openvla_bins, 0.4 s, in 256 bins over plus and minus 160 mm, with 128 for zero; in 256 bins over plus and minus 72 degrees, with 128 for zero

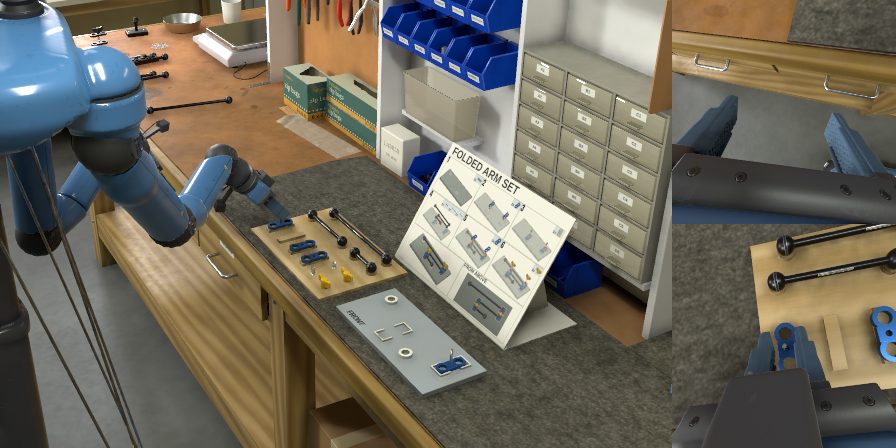R -137 -32 2401, 57 51 64, 48 42 -77, 24. L -441 -116 2464, 27 46 85, 52 67 -53, 94. Base. Camera 1192, 0 -87 -48

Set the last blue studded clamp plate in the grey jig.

130 131 131 128 128 128 66 128 128 128 128 128 128 255 128 128 128
